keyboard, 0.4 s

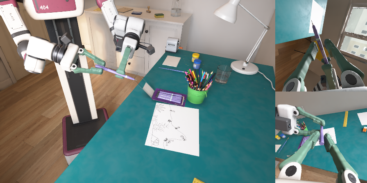R -130 315 561, 95 30 -11, -26 51 -82, 11. L -60 334 557, -25 49 -84, 20 -82 -54, 20. Camera 632, 0 60 80, 100 0 0

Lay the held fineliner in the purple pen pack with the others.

R> x10 L> x20
